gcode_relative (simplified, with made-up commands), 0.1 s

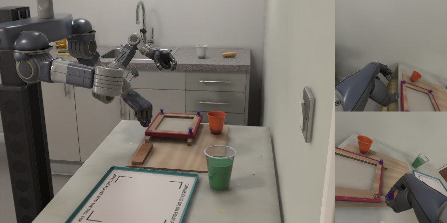R 412 -3 88, 6 14 -99, 92 -38 0, 1, tips 15 34 124, 16 56 126, 6 45 63, -10 42 56, -22 42 51. L 422 391 228, 35 -75 -56, -91 -42 -1, 42, tips 15 -18 124, 24 -75 126, 6 -75 125, -10 -40 66, -21 -39 59. Base. Camera 806 -1499 646, -19 93 -31, 98 19 -2

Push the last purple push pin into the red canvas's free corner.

T1 G91 G1 X-0.7 Y2.6 Z-3.2 A0.0 B0.0 C0.0 S0.0
